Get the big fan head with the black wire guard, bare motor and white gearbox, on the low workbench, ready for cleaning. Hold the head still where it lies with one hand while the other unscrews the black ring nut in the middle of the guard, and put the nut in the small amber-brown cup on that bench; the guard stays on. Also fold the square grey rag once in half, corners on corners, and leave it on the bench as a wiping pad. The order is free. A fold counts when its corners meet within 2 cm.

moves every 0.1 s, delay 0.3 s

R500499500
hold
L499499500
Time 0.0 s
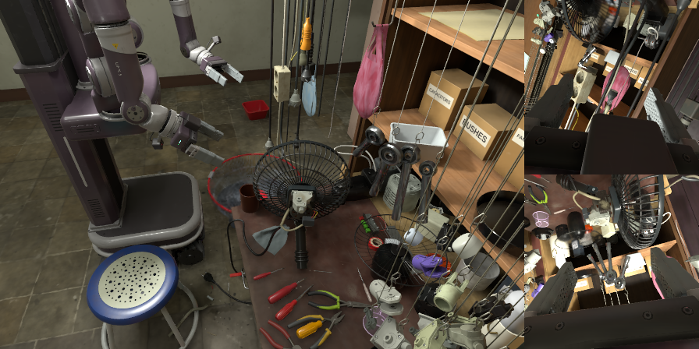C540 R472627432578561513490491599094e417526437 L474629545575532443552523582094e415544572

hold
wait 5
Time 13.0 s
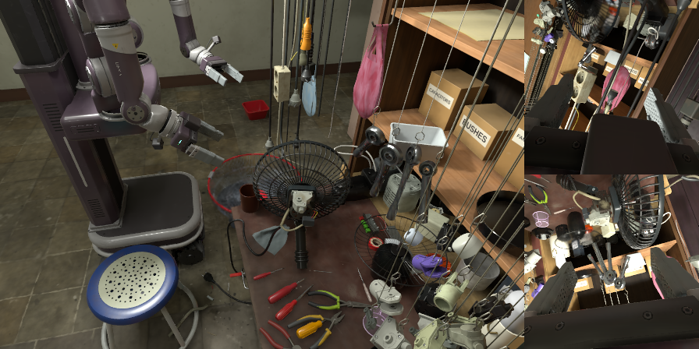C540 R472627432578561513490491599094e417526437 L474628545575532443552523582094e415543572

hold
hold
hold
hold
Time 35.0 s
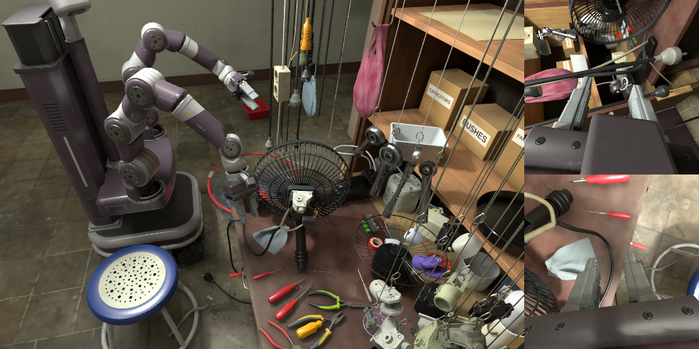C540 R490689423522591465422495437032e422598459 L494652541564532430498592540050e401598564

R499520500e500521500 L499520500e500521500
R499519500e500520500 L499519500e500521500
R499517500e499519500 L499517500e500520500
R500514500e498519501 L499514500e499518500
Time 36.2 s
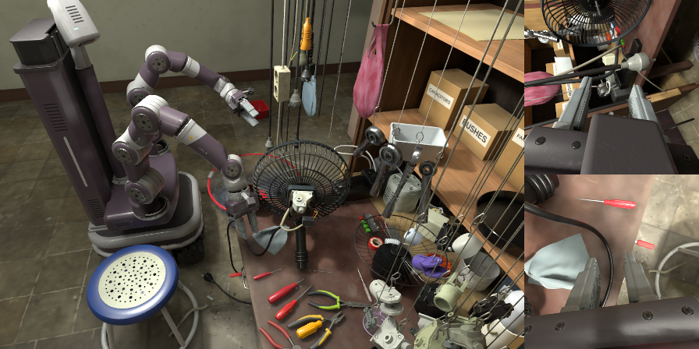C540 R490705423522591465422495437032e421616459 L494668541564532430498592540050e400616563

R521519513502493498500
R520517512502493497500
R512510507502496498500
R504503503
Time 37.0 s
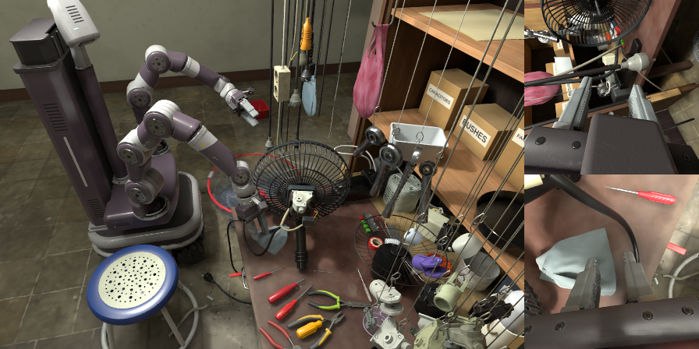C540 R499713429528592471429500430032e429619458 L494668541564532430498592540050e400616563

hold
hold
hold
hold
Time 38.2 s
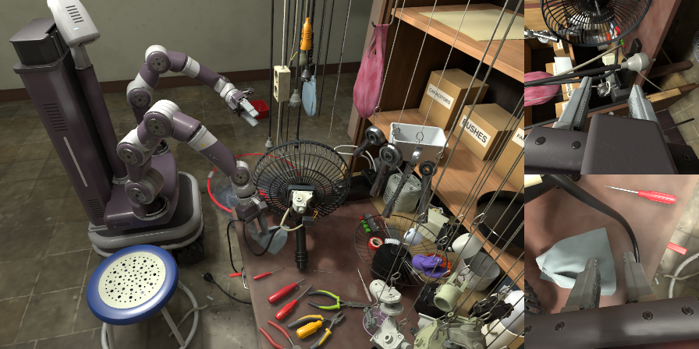C540 R499713429528592471429500430032e429619458 L494668541564532430498592540050e400616563

hold
hold
hold
hold
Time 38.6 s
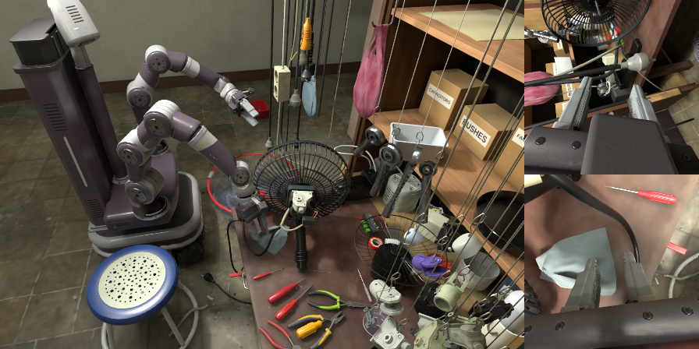C540 R499713429528592471429500430032e429619458 L494668541564532430498592540050e400616563

hold
hold
hold
hold
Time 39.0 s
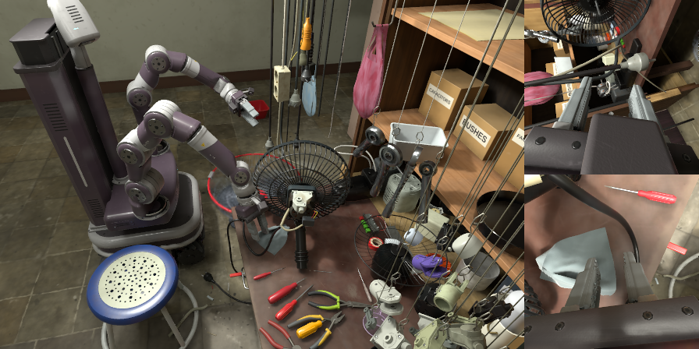C540 R499713429528592471429500430032e429619458 L494668541564532430498592540050e400616563

hold
hold
hold
hold
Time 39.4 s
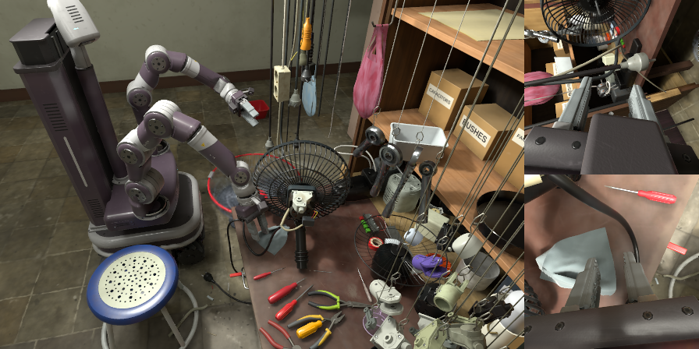C540 R499713429528592471429500430032e429619458 L494668541564532430498592540050e400616563

hold
hold
hold
hold
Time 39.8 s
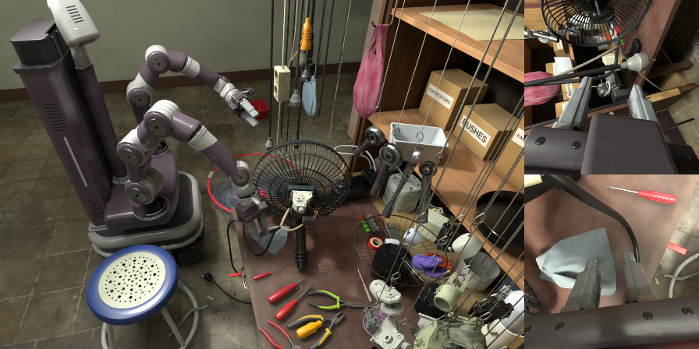C540 R499713429528592471429500430032e429619458 L494668541564532430498592540050e400616563

hold
hold
hold
hold
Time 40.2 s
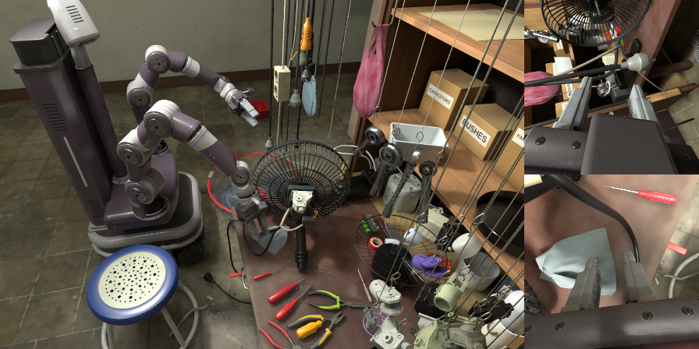C540 R499713429528592471429500430032e429619458 L494668541564532430498592540050e400616563

hold
hold
hold
hold
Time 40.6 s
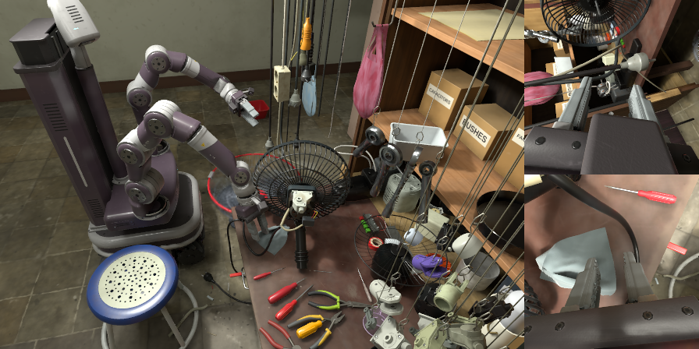C540 R499713429528592471429500430032e429619458 L494668541564532430498592540050e400616563

hold
hold
hold
hold
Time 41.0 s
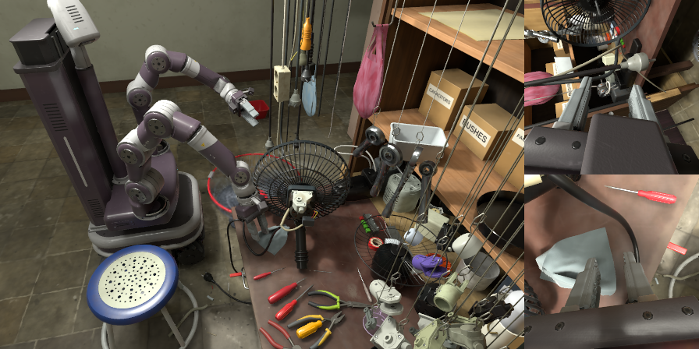C540 R499713429528592471429500430032e429619458 L494668541564532430498592540050e400616563

hold
R503510504500498500500
R506520508500496500500
R507523508500496500500
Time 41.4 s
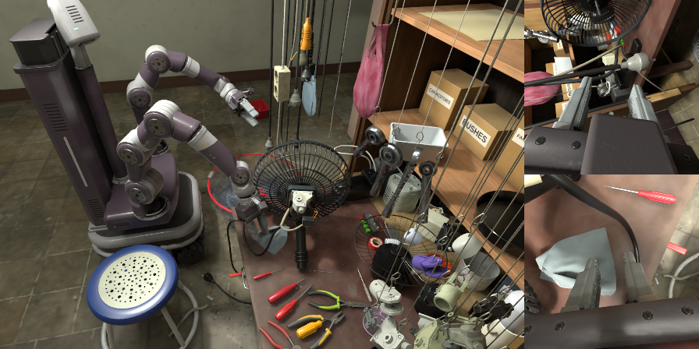C540 R499713429528592471429500430032e429619458 L494668541564532430498592540050e400616563

R505519506500497499500
R503515504500497499500
R502511503
R501509502500498500500
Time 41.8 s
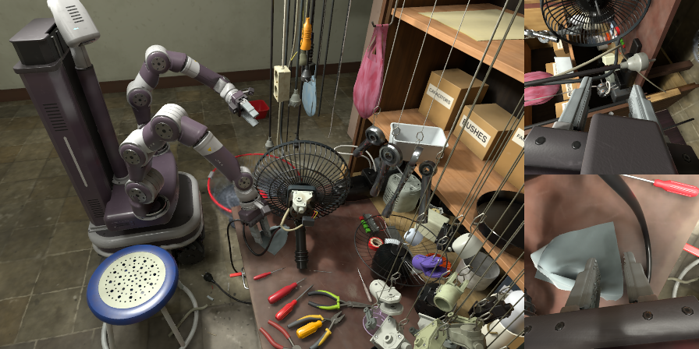C540 R502722432529592473432500426032e435623458 L494668541564532430498592540050e400616563

R501508502500498500500
hold
R499506501 L500500500
hold
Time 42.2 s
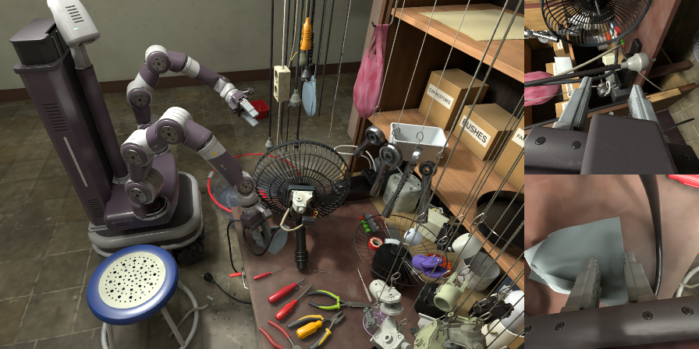C540 R503725433531591473435500424032e437625458 L494668541564532430498592540050e400616563

hold
R499504500500500501493
R499502500500500501490
R499502500500500501490
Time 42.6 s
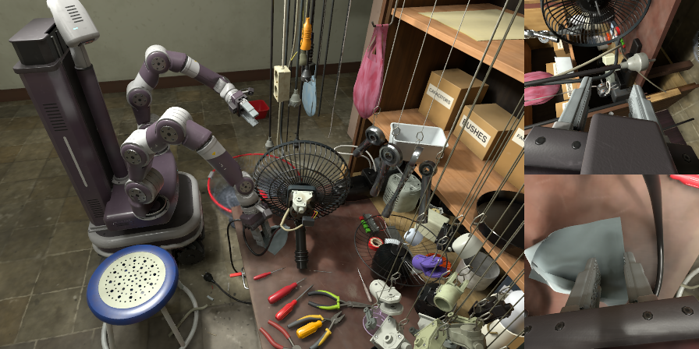C540 R503725433531591473435500424032e437625458 L494668541564532430498592540050e400616564

hold
hold
R498502500501500500496
hold
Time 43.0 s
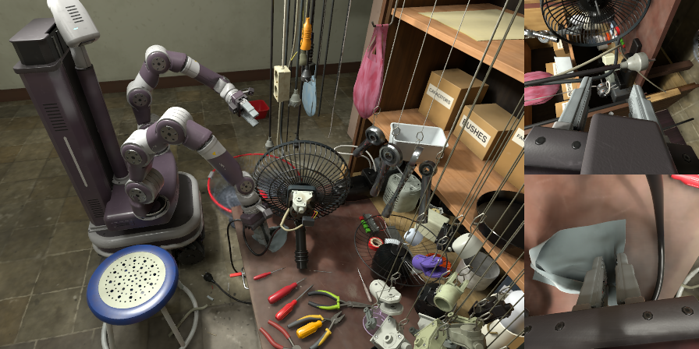C540 R503725433531591473435500424016e437625458 L494668541564532430498592540050e400616564

hold
hold
R499502499500500501494
R499502499500500501494
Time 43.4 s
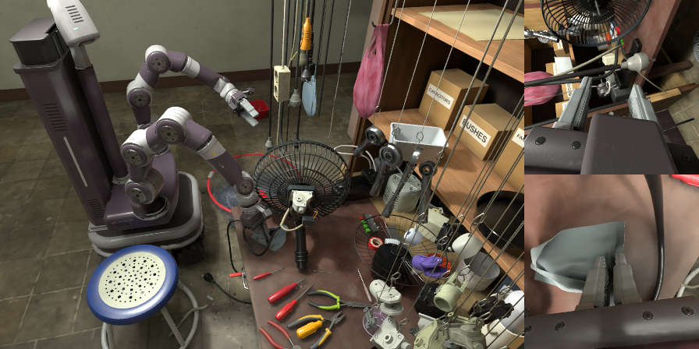C540 R503725433532591474435501424012e437625458 L494668541564532430498592540050e400616564

hold
hold
hold
hold
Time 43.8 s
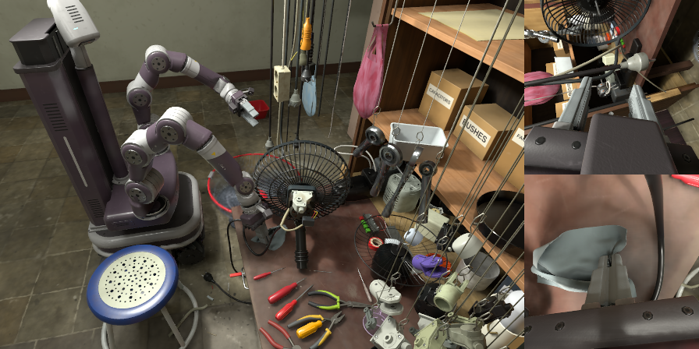C540 R503725433531591474435500424003e437625458 L494668541564532430498592540050e400616564

hold
hold
hold
hold
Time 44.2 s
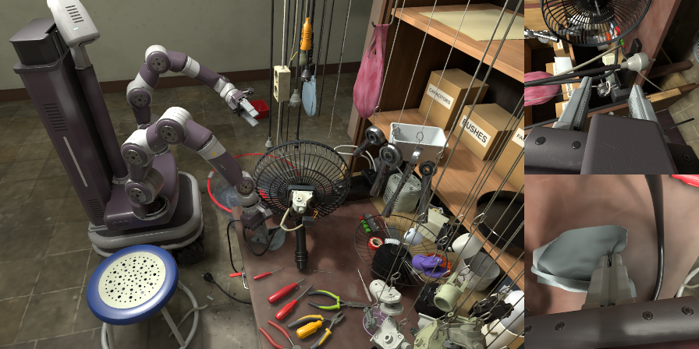C540 R503725433531591474435500424003e437625458 L494668541564532430498592540050e400616564

hold
hold
hold
hold
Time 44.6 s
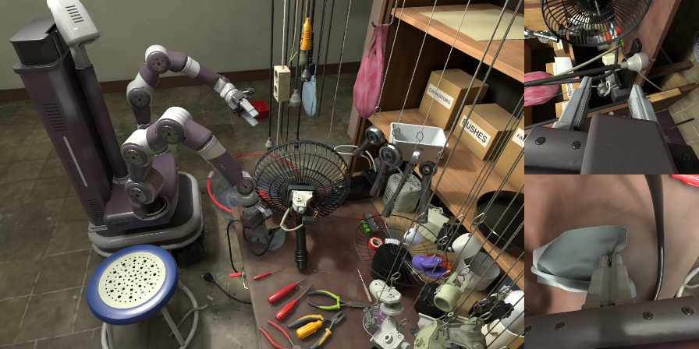C540 R503725433531591474435500424003e437625458 L494668541564532430498592540050e400616564

hold
hold
hold
hold
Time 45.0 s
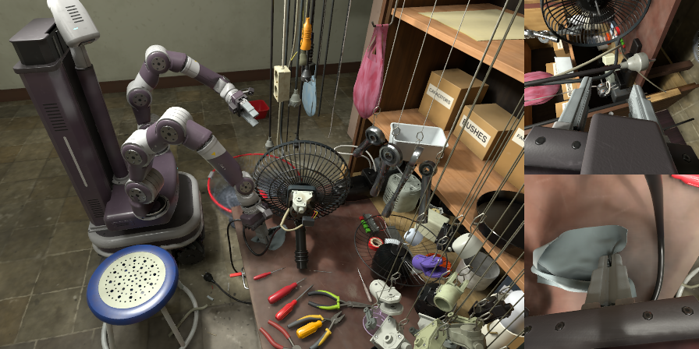C540 R503725433531591474435500424003e437625458 L494668541564532430498592540050e400616564

hold
hold
hold
hold
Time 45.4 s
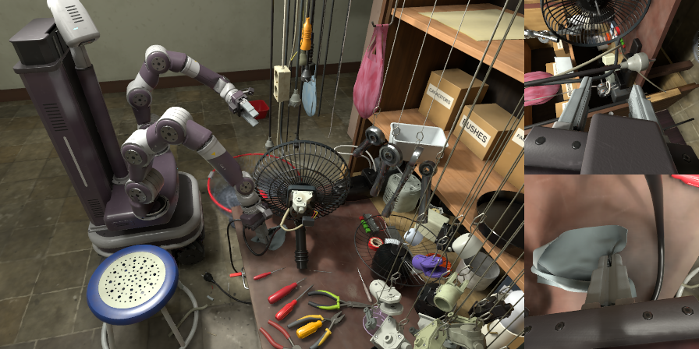C540 R503725433531591474435500424003e437625458 L494668541564532430498592540050e400616564

hold
hold
hold
hold
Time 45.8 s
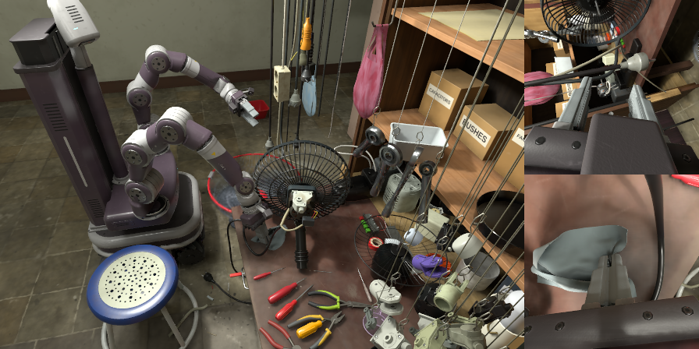C540 R503725433531591474435500424003e437625458 L494668541564532430498592540050e400616564

hold
hold
hold
hold
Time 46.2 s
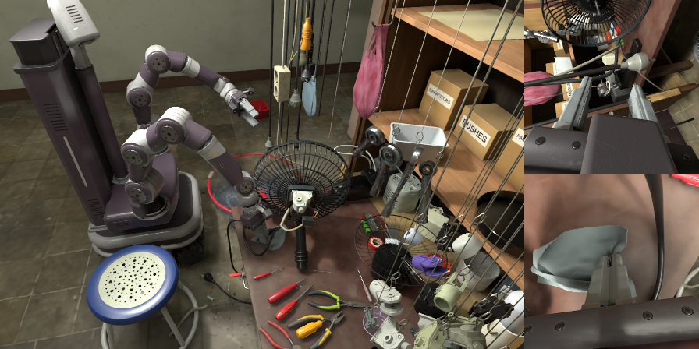C540 R503725433531591474435500424003e437625458 L494668541564532430498592540050e400616564

hold
hold
hold
hold
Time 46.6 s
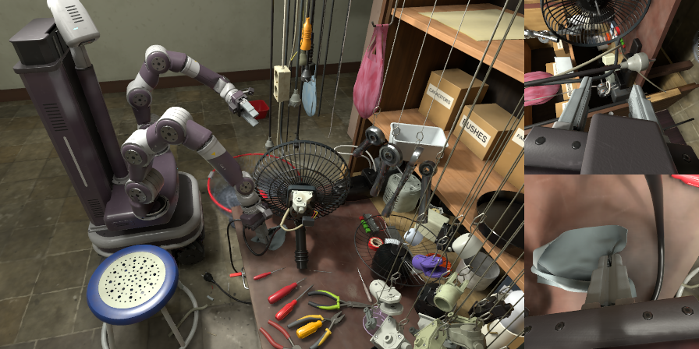C540 R503725433531591474435500424003e437625458 L494668541564532430498592540050e400616564

hold
hold
hold
hold
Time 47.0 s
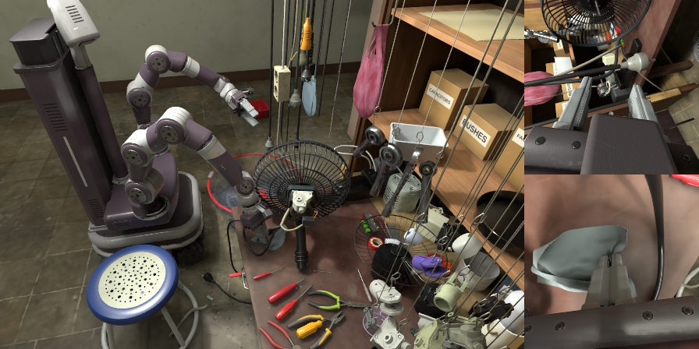C540 R503725433531591474435500424003e437625458 L494668541564532430498592540050e400616564

hold
hold
hold
hold
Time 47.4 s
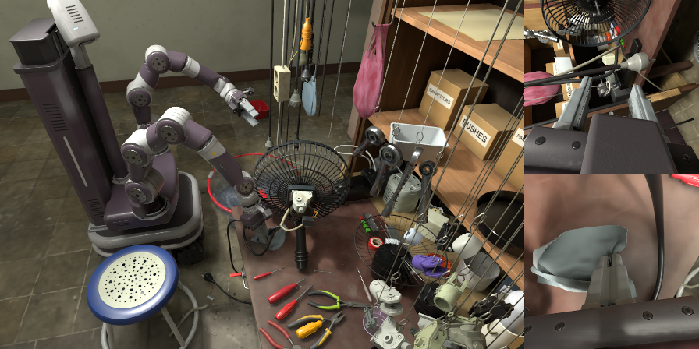C540 R503725433531591474435500424003e437625458 L494668541564532430498592540050e400616564

hold
hold
hold
hold
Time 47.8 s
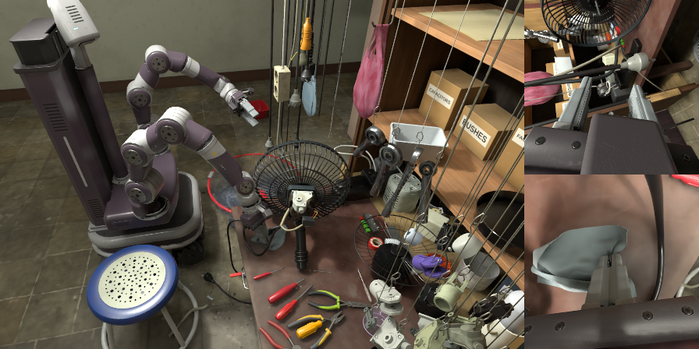C540 R503725433531591474435500424003e437625458 L494668541564532430498592540050e400616564

hold
hold
hold
hold
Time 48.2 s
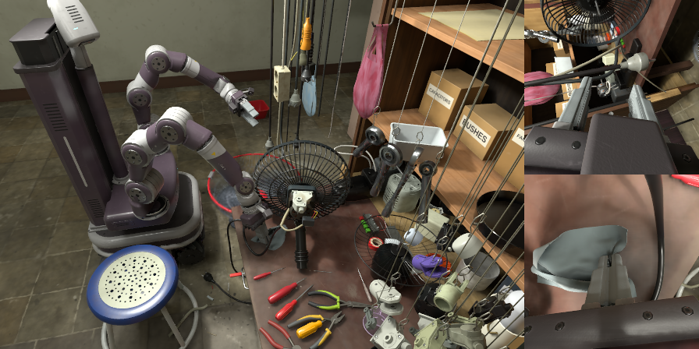C540 R503725433531591474435500424003e437625458 L494668541564532430498592540050e400616564

R496498499499502500500
R492490499499504500500
R489481499500505500495
R486475499500506500500
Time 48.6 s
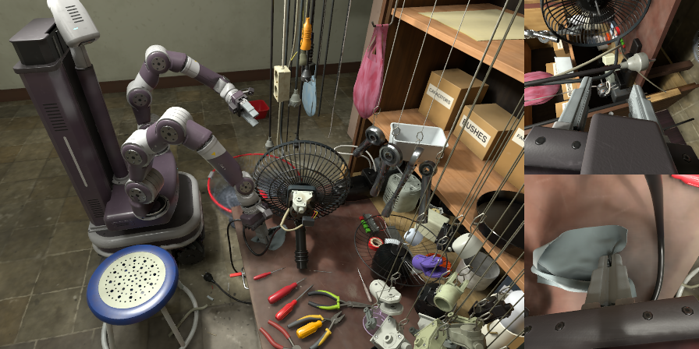C540 R503725433531591474435500424003e436625458 L494668541564532430498592540050e400616564

R483473498500507500500
R481471496499508500500
R479470495499508499500
R478469494498508499500
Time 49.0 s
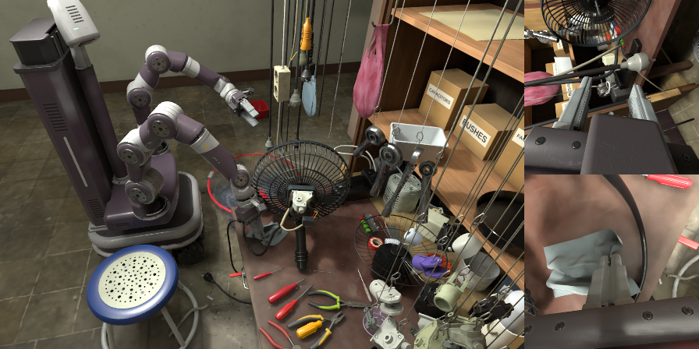C540 R497716432529591471428500430002e428620459 L494668541564532430498592540050e400616564

R477470493498508499500
R476471492498508500500e473487504 Le500501500
R473477491498508500500
R469488489498508501500
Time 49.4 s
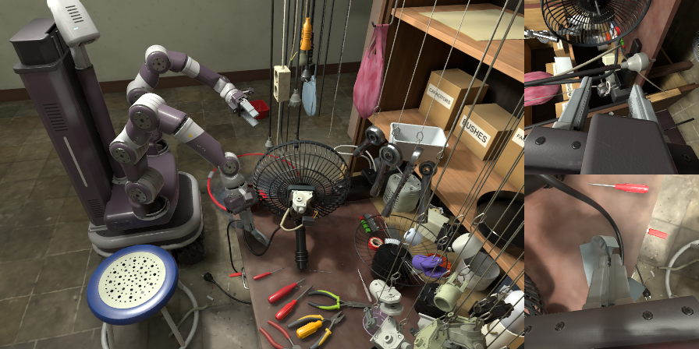C540 R488704430527590466421500439002e416615461 L494668541564532430498592540050e400616564

R466499487498508502500
R465506486498507502500
R473507489499505502500
R487504495
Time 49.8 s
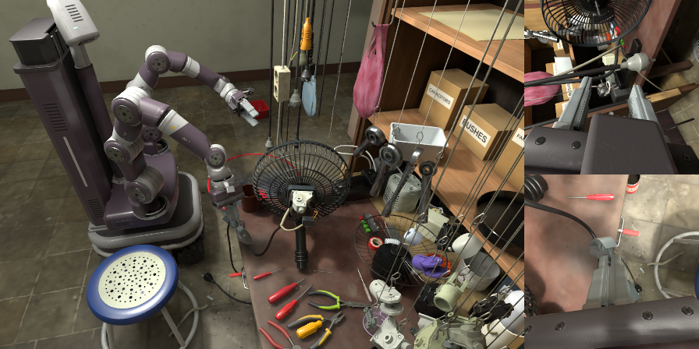C540 R476698425523589461415498448002e406612463 L494668541564532430498592540050e400616563

R496501499
hold
hold
hold
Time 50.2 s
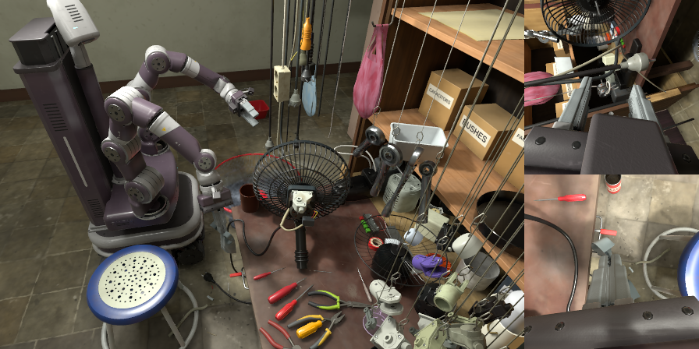C540 R469701423519589459413496451002e403612463 L494668541564532430498592540050e400616563

hold
hold
hold
hold
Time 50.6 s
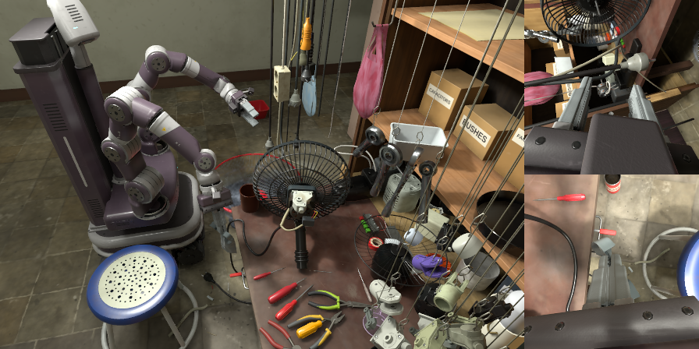C540 R469701423519589459413496451002e402612463 L494668541564532430498592540050e400616563

hold
hold
hold
hold
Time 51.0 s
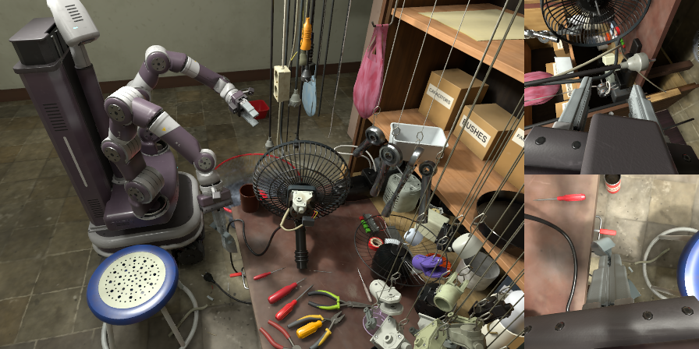C540 R469701423519589459413496451002e402612463 L494668541564532430498592540050e400616563

hold
hold
hold
hold
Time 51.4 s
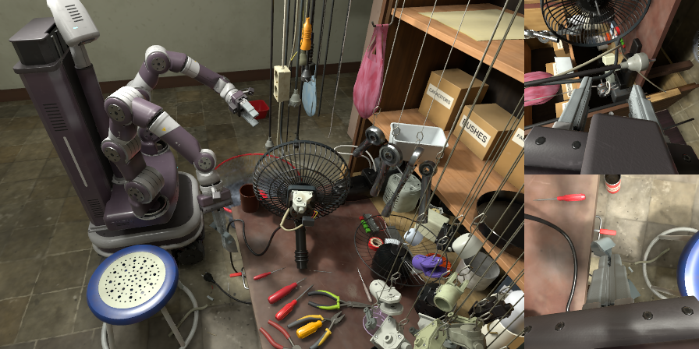C540 R469701423519589459413496451002e402612463 L494668541564532430498592540050e400616563

hold
hold
hold
hold
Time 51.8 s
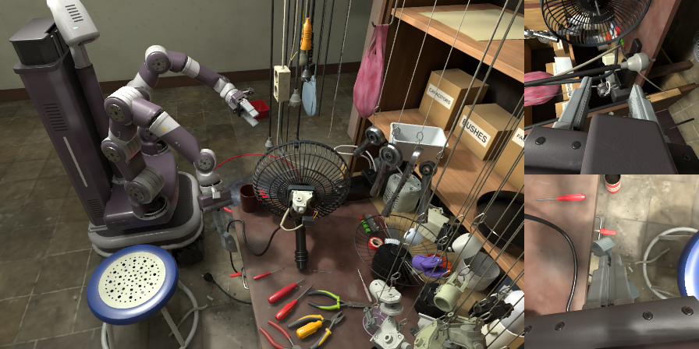C540 R469701423519589459413496451002e402612463 L494668541564532430498592540050e400616563

hold
hold
hold
hold
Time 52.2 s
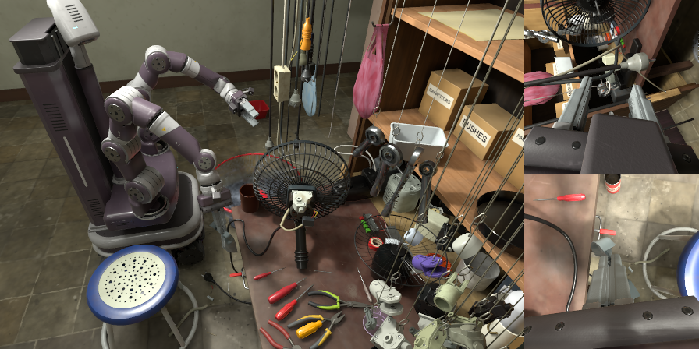C540 R469701423519589459413496451002e402612463 L494668541564532430498592540050e400616563

hold
hold
hold
hold
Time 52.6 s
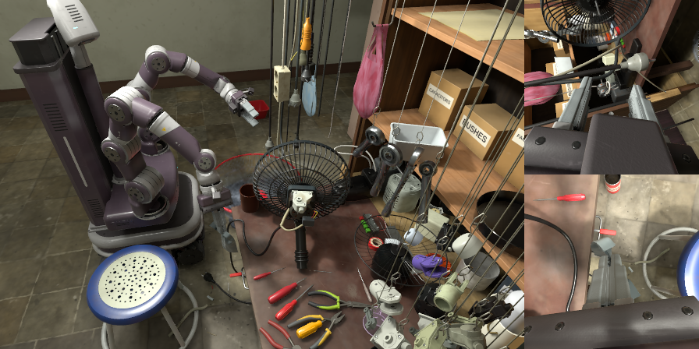C540 R469701423519589459413496451002e402612463 L494668541564532430498592540050e400616563

hold
hold
hold
hold
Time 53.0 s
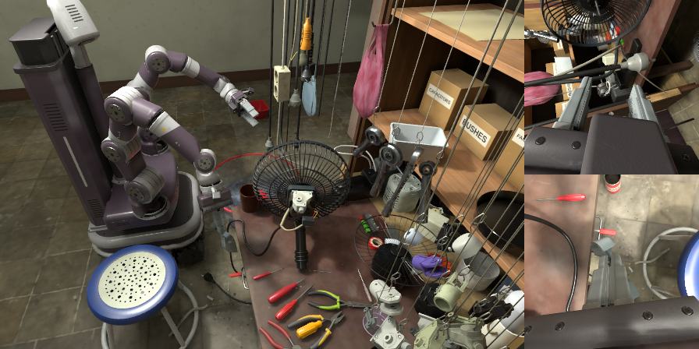C540 R469701423519589459413496451002e402612463 L494668541564532430498592540050e400616563

hold
hold
hold
hold
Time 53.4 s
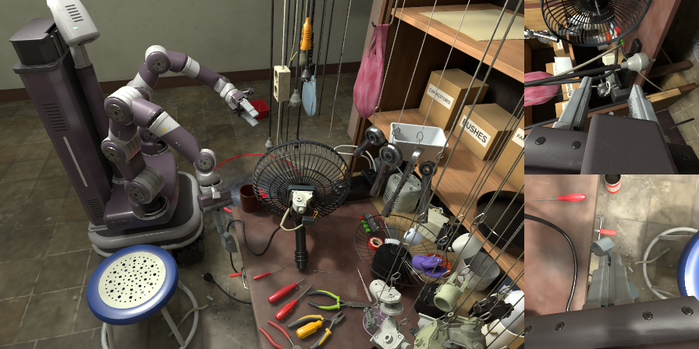C540 R469701423519589459413496451002e402612463 L494668541564532430498592540050e400616563

hold
hold
hold
hold
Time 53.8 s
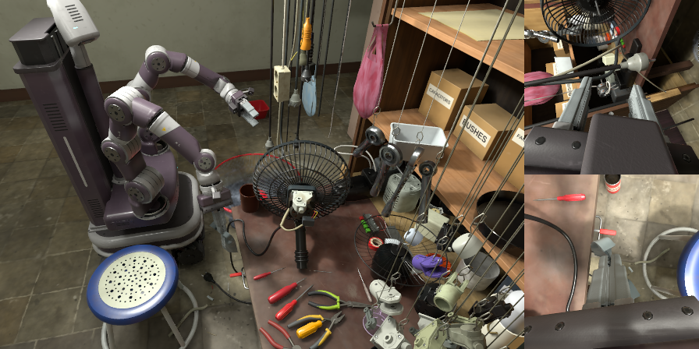C540 R469701423519589459413496451002e402612463 L494668541564532430498592540050e400616563

hold
hold
hold
hold
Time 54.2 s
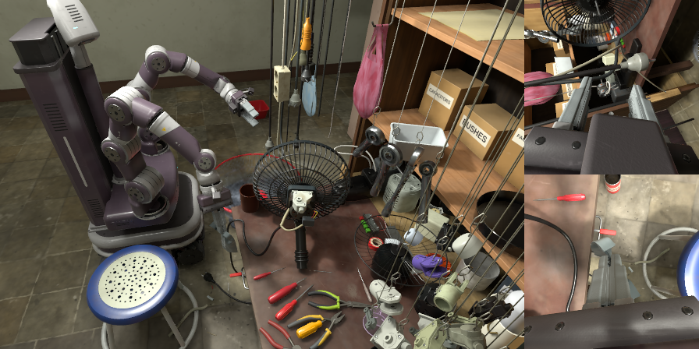C540 R469701423519589459413496451002e402612463 L494668541564532430498592540050e400616563

hold
hold
hold
hold
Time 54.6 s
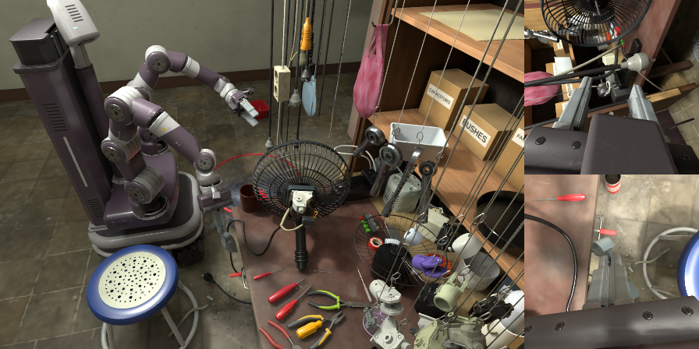C540 R469701423519589459413496451002e403612463 L494668541564532430498592540050e400616563

hold
hold
hold
hold
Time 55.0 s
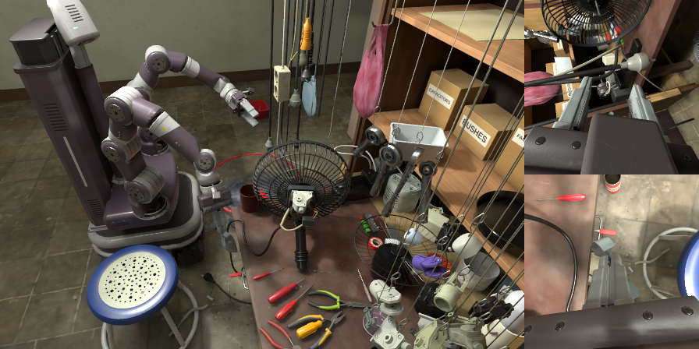C540 R469701423519589459413496451002e403612463 L494668541564532430498592540050e400616563

hold
hold
hold
hold
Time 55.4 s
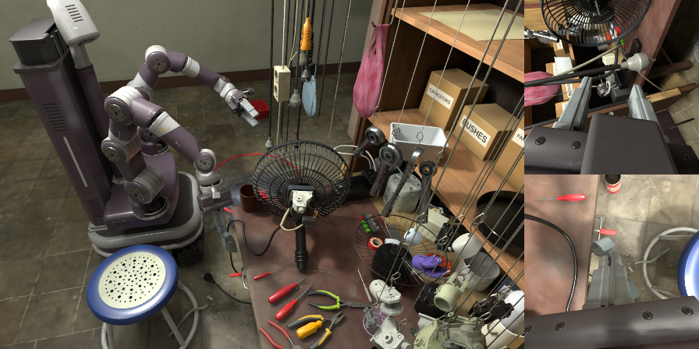C540 R469701423519589459413496451002e402612463 L494668541564532430498592540050e400616563

hold
hold
hold
hold
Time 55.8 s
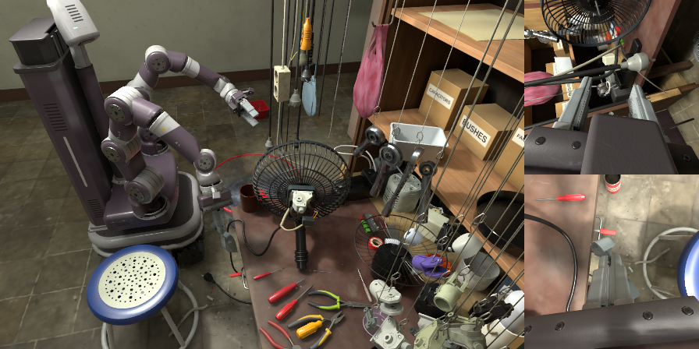C540 R469701423519589459413496451002e402612463 L494668541564532430498592540050e400616563

hold
hold
hold
hold
